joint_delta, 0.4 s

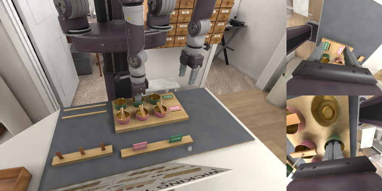R joints -48 32 59 85 -2 5 -39, 261 36 46, 0 0 -100, -100 0 0, 6. L joints 21 21 33 129 -4 -3 -99, 270 270 154, -1 -1 -100, 99 15 -1, 64. Torso joints 895. Base. Camera 796 -77 513, -76 20 -62, 24 97 1

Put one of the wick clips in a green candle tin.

R499508503494496494505499 L500501500499500500500500 B500500500
